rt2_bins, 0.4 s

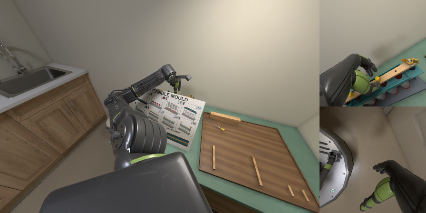R 123 -332 438, -71 23 -67, 61 -28 -74, 96, tips 15 -12 123, 21 106 124, 4 106 125, -13 107 122, -28 104 102. L 340 644 1015, 13 5 -99, -63 -77 -12, 23, tips 16 -25 125, 25 -66 126, 6 -60 124, -10 -42 58, -22 -41 52. Base. Head 73 42. Camera 44 82 1428, 22 71 -67, 96 -29 0

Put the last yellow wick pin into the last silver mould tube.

0 128 128 128 128 128 128 0 128 128 128 128 128 128 128 128 128 128 128 128 128 128 128 145 109 140 128 128 128 176 128 125 128 127 129 128 128 126 128 128 128 131 128 129 131 128 128 128 128 128
